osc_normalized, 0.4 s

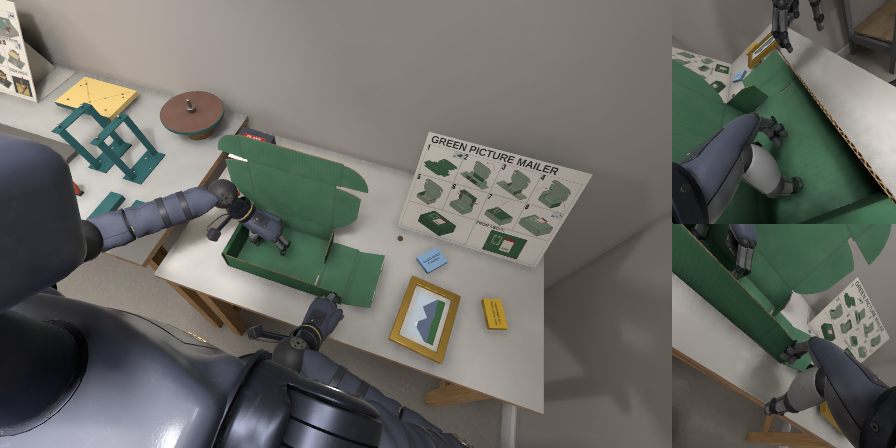R 299 -155 49, 14 -18 -98, 99 -1 14, 71, tips 15 6 127, 24 92 126, 6 92 125, -10 40 66, -21 39 59. L 458 68 17, 1 0 -100, -3 100 0, 60, tips 16 -7 124, 24 -87 125, 6 -76 124, -9 -40 62, -21 -39 57. Base. Camera 81 -220 885, 51 13 -85, 32 -95 4

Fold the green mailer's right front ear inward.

[0.254, 0.044, 0.010, 0.006, 0.061, 0.002, -0.52, -0.002, -0.111, -0.008, 0.000, 0.056, -0.008, 0.000, 0.068, 0.006, 0.000, 0.000, 0.011, -0.001, 0.000, 0.013, 0.000, 0.000, 0.000, 0.000, 0.000, 0.000, 0.03, -0.007, 0.083, 0.006, 0.007, -0.041, 0.000, 0.000, -0.038, 0.005, 0.000, 0.001, -0.012, -0.004, -0.007, -0.018, 0.000, 0.000, 0.000]
